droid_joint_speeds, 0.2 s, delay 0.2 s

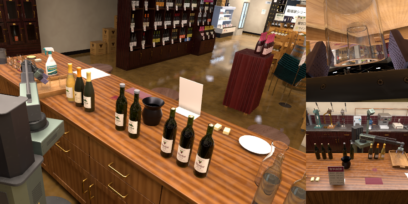R joints -36 183 183 -44 -94 -86, 733 341 88, 35 -60 -72, 86 50 0, 94. Torso joints 610. Base. Camera -963 -772 852, 90 10 -43, 16 -98 9

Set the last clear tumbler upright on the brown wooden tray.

[-0.01, 0.001, 0.001, -0.06, -0.01, 0.00, 0.00, 0.102, 0.000, 0.000, 0.00]
